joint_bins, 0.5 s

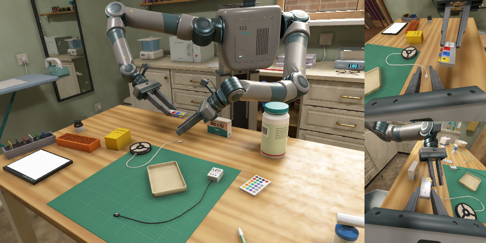R joints 42 113 -87 125 0 26 -121, 363 -454 100, 55 61 -56, 74 -67 0, 35. L joints 53 -19 -64 66 -107 65 -42, 468 -425 53, -25 -73 -63, -95 32 0, 26. Torso joints 670. Camera 1393 -510 483, -92 9 -39, 13 99 -7

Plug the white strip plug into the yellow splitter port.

128 128 128 128 128 128 128 50 131 129 109 114 146 109 114 53 128
